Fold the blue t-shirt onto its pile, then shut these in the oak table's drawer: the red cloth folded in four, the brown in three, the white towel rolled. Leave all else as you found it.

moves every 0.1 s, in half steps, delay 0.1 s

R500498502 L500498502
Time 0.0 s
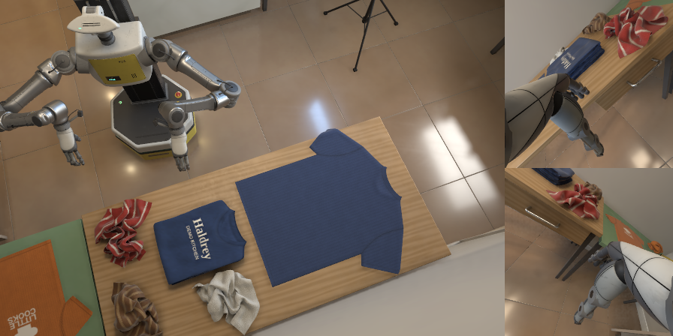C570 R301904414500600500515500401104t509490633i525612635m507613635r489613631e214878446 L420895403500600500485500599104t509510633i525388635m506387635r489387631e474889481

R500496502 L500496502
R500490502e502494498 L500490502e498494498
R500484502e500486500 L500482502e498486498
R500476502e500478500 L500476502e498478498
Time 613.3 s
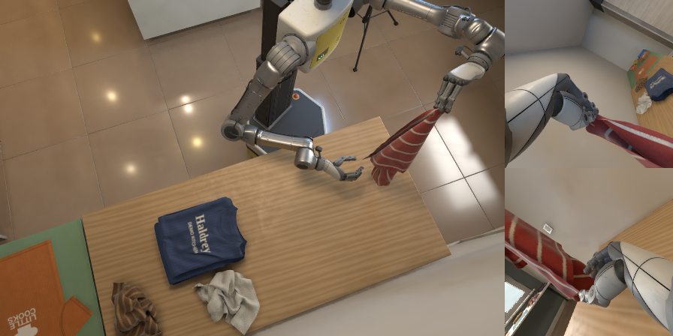C570 R615879387591514539539500408035t514525634i525577635m506577635r489577631e482874431 L647754390473571435575558531000t518455633i527449635m505446636r489448632e695785496

Lt501483493
Lt501483493
Lt501483493
Lt501483493
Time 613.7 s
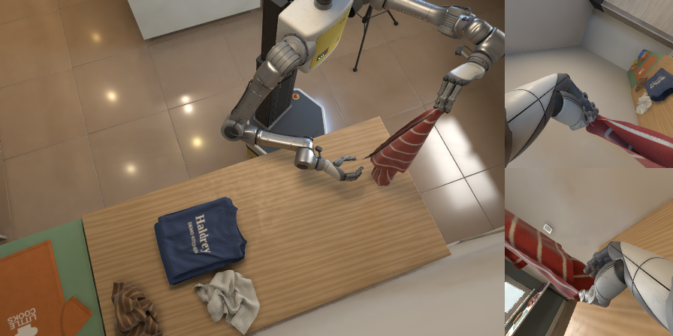C570 R615879387591514539539500408035t514525634i525577635m506577635r489577631e482874431 L647754390473571435575558531000t518455633i527449635m505446636r489448632e695785496

Lt501483493
Lt501483493
Lt501483493
Lt501483493
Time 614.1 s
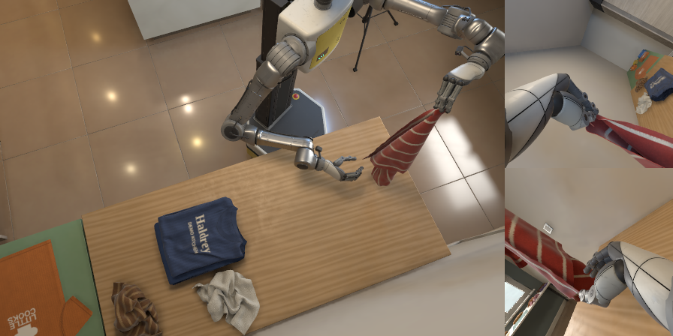C570 R615879387591514539539500408035t514525634i525577635m506577635r489577631e482874431 L647754390473571435575558531000t518455633i527449635m505446636r489448632e695785496

Lt501483493
Lt501483493
Lt501483493
Lt501483493
Lt501483493
Lt501483493
Lt501483493
Lt501483493
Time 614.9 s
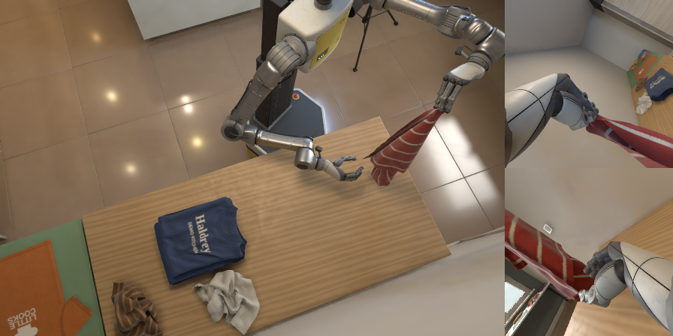C570 R615879387591514539539500408035t514525634i525577635m506577635r489577631e482874431 L647754390473571435575558531000t518455633i527449635m505446636r489448632e695785496

Lt501483493
Lt501483493
Lt501483493
Lt501483493
Lt501483493
Lt501483493
Lt501483493
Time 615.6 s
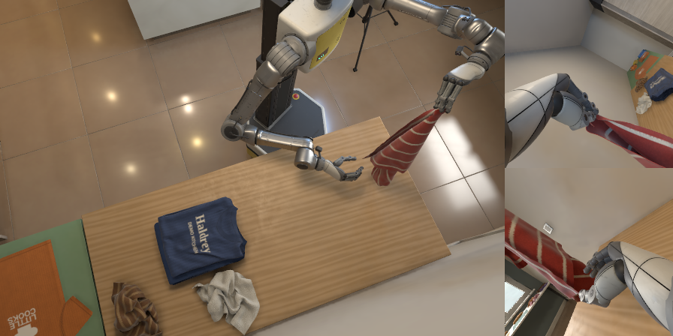C570 R615879387591514539539500408035t514525634i525577635m506577635r489577631e482874431 L647754390473571435575558531000t518455633i527449635m505446636r489448632e695785496

R509498507500498500500 Lt501483493
R525498513500496498500 Lt501483493
R534498516500494498500 Lt501483493
R536498516500492498500 Lt501483493
